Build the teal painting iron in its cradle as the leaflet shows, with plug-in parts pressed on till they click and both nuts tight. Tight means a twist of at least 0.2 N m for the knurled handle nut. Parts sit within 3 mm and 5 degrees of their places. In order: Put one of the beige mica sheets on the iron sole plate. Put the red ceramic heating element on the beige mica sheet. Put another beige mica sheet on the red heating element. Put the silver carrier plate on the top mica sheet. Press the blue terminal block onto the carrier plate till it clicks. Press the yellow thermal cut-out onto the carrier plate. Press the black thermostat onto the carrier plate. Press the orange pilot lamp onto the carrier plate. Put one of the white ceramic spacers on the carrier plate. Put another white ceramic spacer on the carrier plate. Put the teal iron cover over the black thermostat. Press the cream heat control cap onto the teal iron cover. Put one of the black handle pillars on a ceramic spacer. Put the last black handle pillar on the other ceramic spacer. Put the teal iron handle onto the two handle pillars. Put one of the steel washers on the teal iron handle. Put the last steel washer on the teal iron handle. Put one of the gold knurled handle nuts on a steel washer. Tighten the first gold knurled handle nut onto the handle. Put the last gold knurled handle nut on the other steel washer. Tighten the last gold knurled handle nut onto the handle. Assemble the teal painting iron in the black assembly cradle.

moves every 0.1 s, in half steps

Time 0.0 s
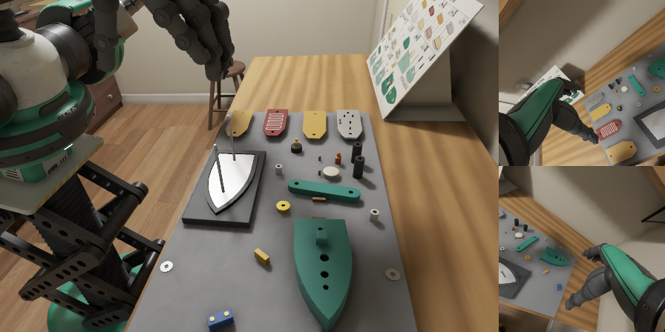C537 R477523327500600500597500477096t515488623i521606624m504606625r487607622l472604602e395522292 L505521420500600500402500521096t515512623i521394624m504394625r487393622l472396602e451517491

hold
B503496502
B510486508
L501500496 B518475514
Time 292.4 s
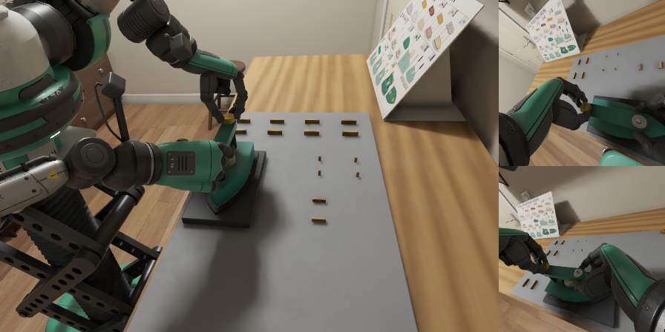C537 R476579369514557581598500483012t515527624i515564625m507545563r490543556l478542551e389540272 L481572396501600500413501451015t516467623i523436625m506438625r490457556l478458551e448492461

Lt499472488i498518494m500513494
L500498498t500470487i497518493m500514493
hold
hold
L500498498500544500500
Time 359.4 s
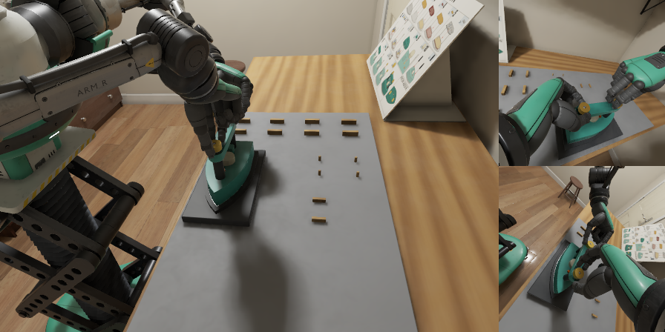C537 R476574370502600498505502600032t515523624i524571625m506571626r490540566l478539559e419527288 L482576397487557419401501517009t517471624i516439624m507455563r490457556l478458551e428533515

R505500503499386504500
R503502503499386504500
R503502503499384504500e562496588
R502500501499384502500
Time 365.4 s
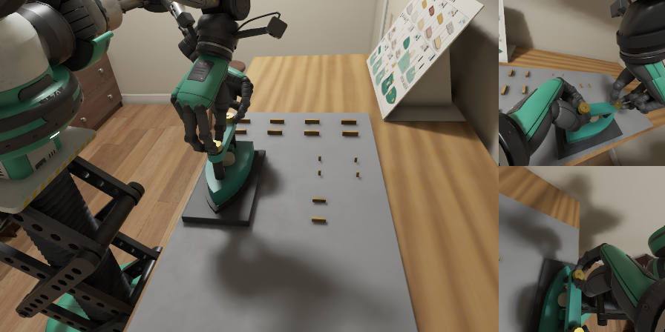C537 R477574371501600498448499415015t513531624i524560625m506562625r490543556l478542551e433497340 L482576397487557419401501517009t517471624i516439624m507455563r490457556l478458551e428534515

R500500500500504500500
hold
Rt508525491i497487495m500488495
Rt507521493i497489496m500490496
Rt503508498i499496499m500496499
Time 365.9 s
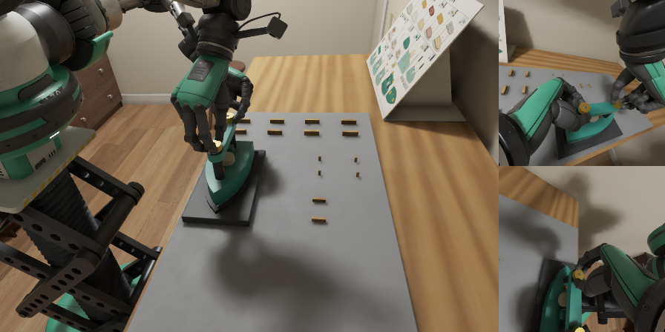C537 R476574371501600498447499415015t514531624i524560625m507562625r490543556l478542551e433497340 L482576397487557419401501517009t517471624i516439624m507455563r490457556l478458551e428534515

Rt500499500i500501500m499500500
Rt500499500i500501500m499501500
Rt500499500i500502500m500502500
R502502501t500498500i500502500m500503500
Rt500496500i500505500m500505500r500500501l500500501
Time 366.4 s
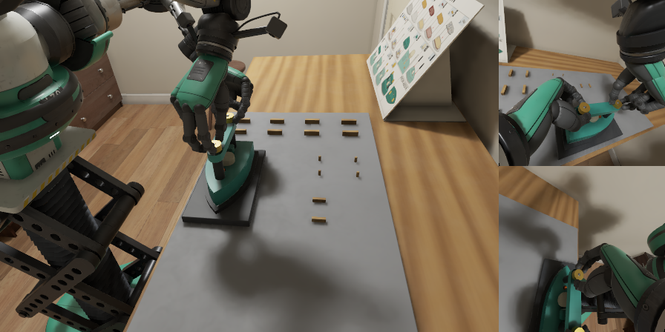C537 R476574371501600498447499415020t513528624i525563625m506564626r490543556l478542551e433497340 L482576397487557419401501517009t517471624i516439624m507455563r490457556l478458551e428534515

Rt501493500i499508500m500507500r500498503l501498503
R502500500t502495500i499507500r500499503l501497504
Rt502498500i499504500r500498506l500499504
R502500500500494500500r500500504l500499502
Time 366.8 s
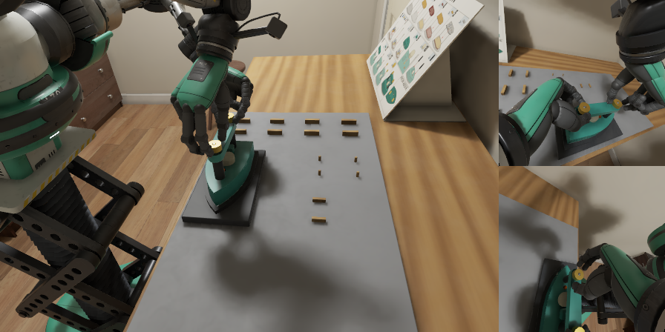C537 R476574371501600498447499415033t515522624i524571625m506571626r490541560l478540555e433497340 L482576397487557419401501517009t517471624i516439624m507455563r490457556l478458551e428534515

R502500500500458500500r500500504l500500502
R502500500500416502500r500500502
R500498498500392502500r500500502l501500502e468462469
R500498498498386500500r500500502e472474445
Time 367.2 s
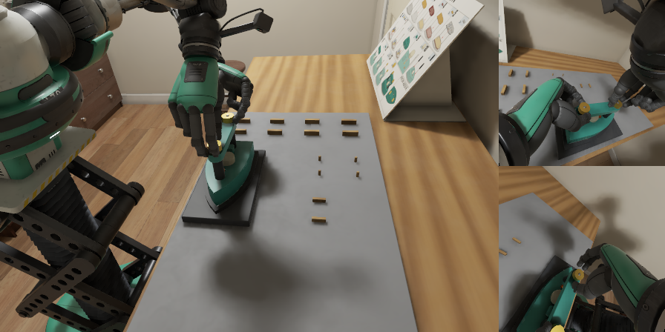C537 R476574371500600499495499400033t515523624i524571625m506571626r490541564l478539557e429492336 L482576397487557419401501517009t517471624i516439624m507455563r490457556l478458551e428534515

R500498498498386500500r500500502l500500502e483502414
R502500500498386500500r500499501l500500502
R501502498500386500500r500499501
R500500500500386502500
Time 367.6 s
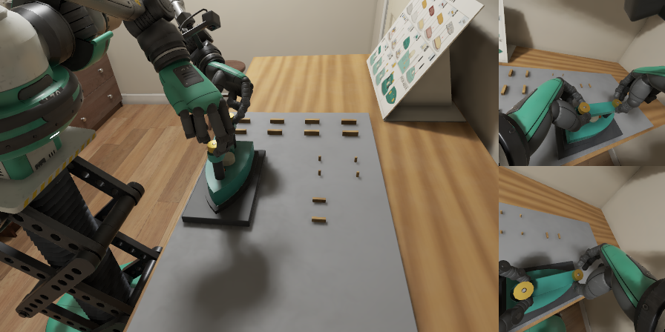C537 R476574371501600499570498429033t515523624i524571625m506571626r490540566l478539559e424492318 L482576397487557419401501517009t517471624i516438624m507455563r490457556l478458551e428534515

R501500498499388502500
R501500498498388500500e447528400
R501502498500388502500
R501500498500390502500e451548415
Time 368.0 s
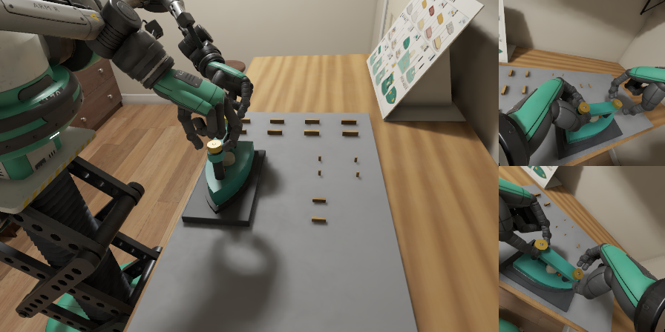C537 R476573371501600498600499502033t515523624i524571625m506571626r490540566l478539560e414498298 L482576397487557419401501517009t517471623i516438624m507455563r490457556l478458551e428534515

R505500497502400501500
R505500497502412501500
R506502499502418501500
R506502499500416502500e508566473
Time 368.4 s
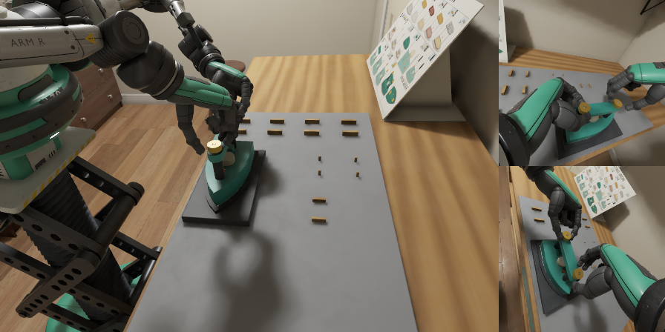C537 R476573370501600498577500564033t515523624i524571625m506571626r490540566l478539560e409508287 L482576397487557419401501517009t517471623i516438624m507455563r490457556l478458551e428534515

R506500501501414504500e526590481
R504500499501408504500e540602496
R503502497501396504500
R504502499501388504500
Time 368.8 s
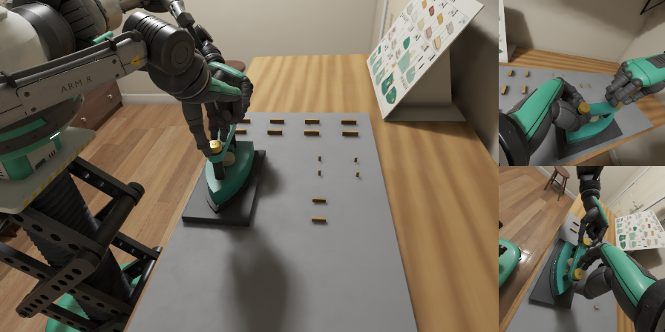C537 R476573370502600498521502598033t515523624i524571625m506571626r490540566l478539560e416526286 L482576397487557419401501517009t517471624i516439624m507455563r490457556l478458551e428534515

R503502503501384504500
R503502503501384504500
R503502503499384504500e573508587
R503502503499406502500
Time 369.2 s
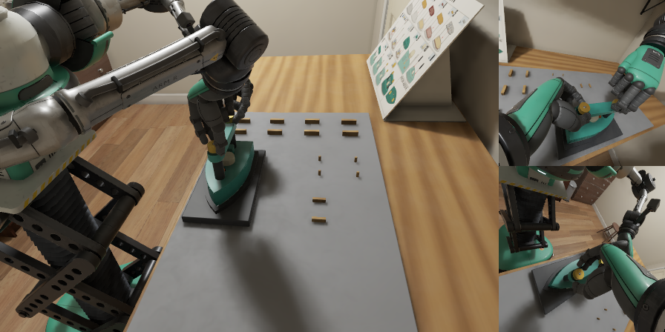C537 R477574370501600500442501582033t515523624i524571625m506571626r490540566l478539560e430532300 L482576397487557419401501517009t517471624i516439624m507455563r490457556l478458551e428534515

R502500501499450502500
R502502500499484502500
hold
hold
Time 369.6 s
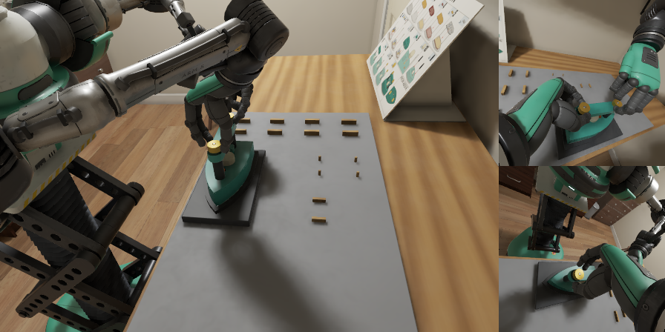C537 R477574370501600500425501566033t515523624i524571625m506571626r490540566l478539560e434532305 L482576397487557419401501517009t517471623i516438624m507455563r490457556l478458551e428534515

hold
R500504502499500502500t500505500i500495500m500494499
R501506504499500504500t500510500i500490500m500488499
Rt500511500i500488500
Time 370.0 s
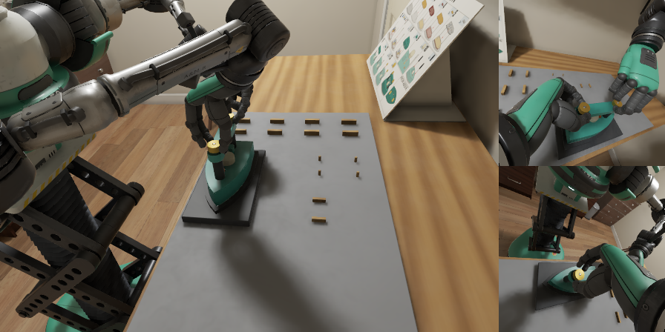C537 R476575371499600499425500566024t515527624i524567625m506566625r490540566l478539560e435532306 L482576397487557419401501517009t517471624i516438624m507455563r490457556l478458551e428534515

R502502501t501507498i500497499m500497499r500500499l501500499
Rt502518493i499493497m500494496r500500497l501500498
Rt503530487i498488495m499488494l501500497
Rt504532486i498485494m499487493r500500497
